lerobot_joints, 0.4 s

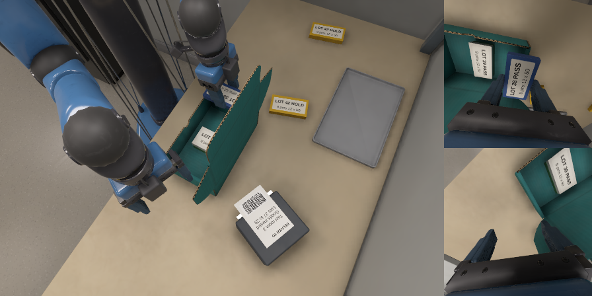R joints -4 16 105 3 -113 5, 534 -173 167, 13 6 -99, -1 100 6, 94. L joints -29 -2 118 -9 -109 50, 400 76 117, 16 8 -98, -41 91 1, 56. Torso joints 815. Base. Camera 722 -127 679, -34 17 -92, 59 80 -7
{"right_j1.pos": -4.0, "right_j2.pos": 15.6, "right_j3.pos": 104.7, "right_j4.pos": 3.0, "right_j5.pos": -112.7, "right_j6.pos": 5.2, "right_grip.pos": 100, "left_j1.pos": -29.0, "left_j2.pos": -2.4, "left_j3.pos": 117.6, "left_j4.pos": -9.0, "left_j5.pos": -109.1, "left_j6.pos": 49.6, "left_grip.pos": 59, "t1.pos": 815.0, "forward.pos": 0.0, "left.pos": 0.0, "turn_left.pos": 0.0}

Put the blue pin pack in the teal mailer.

{"right_j1.pos": -4.0, "right_j2.pos": 15.6, "right_j3.pos": 104.8, "right_j4.pos": 3.0, "right_j5.pos": -112.8, "right_j6.pos": 5.2, "right_grip.pos": 100, "left_j1.pos": -35.2, "left_j2.pos": 9.7, "left_j3.pos": 101.2, "left_j4.pos": -9.1, "left_j5.pos": -105.5, "left_j6.pos": 56.3, "left_grip.pos": 46, "t1.pos": 815.0, "forward.pos": 0.1, "left.pos": 0.2, "turn_left.pos": 0.0}
